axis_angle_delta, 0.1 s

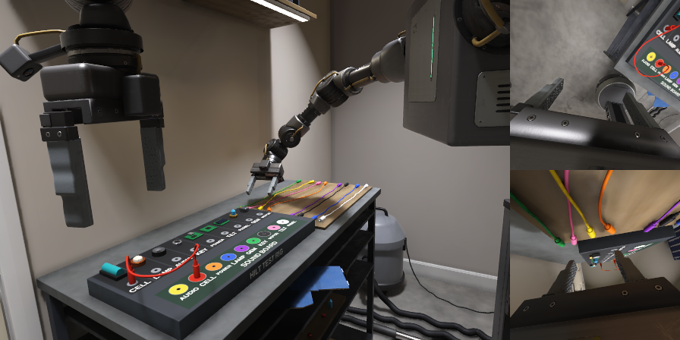R 551 -385 76, 14 81 -57, -98 17 0, 70. L 490 400 285, 0 0 -100, 0 -100 0, 110. Base. Camera 276 676 364, 26 -95 -19, -97 -25 -5

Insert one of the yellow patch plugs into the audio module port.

right position: -0.1 0.0 -2.0; rotation: 0.00 0.02 1.00 0.5; gripper: 3.0
left position: 0.0 0.0 0.0
base: 0.0 0.0 0.0
